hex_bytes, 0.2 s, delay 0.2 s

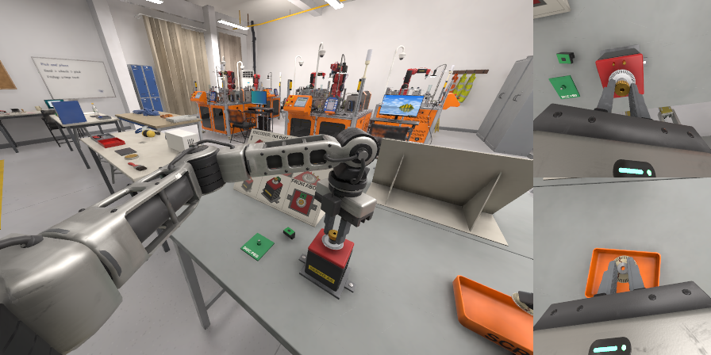R 517 365 189, 23 75 62, 94 0 -35, 18. L 158 309 307, 0 100 0, 50 -1 -86, 25. Base. Camera 1301, 0 47 89, 100 0 0

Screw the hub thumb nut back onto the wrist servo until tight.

800800800800800800FFF8008008007FE7F8D46FFF800800800
